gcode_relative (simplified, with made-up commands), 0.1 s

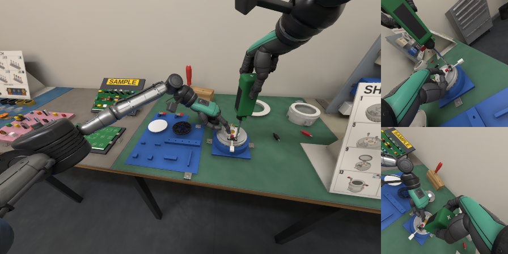R 549 -69 1037, 0 4 -100, 97 24 1, 36, tips 19 18 125, 23 69 125, 5 69 125, -10 43 56, -22 42 51. L 592 18 841, -1 -20 -98, 1 98 -20, 0, tips 33 -78 95, 29 -109 121, 5 -40 64, -10 -38 59, -22 -37 55. Base. Head 11 27. Camera 198 16 1199, 74 16 -66, 18 -98 -5

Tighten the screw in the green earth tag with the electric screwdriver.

T1 G91 G1 X0.0 Y-0.3 Z0.3 A0.0 B-0.1 C0.3 S21.3
T1 M100 (thumb) -1.1 -3.9 2.0
T1 M100 (index) 1.0 2.1 0.0
T1 M100 (middle) -0.3 2.1 0.1
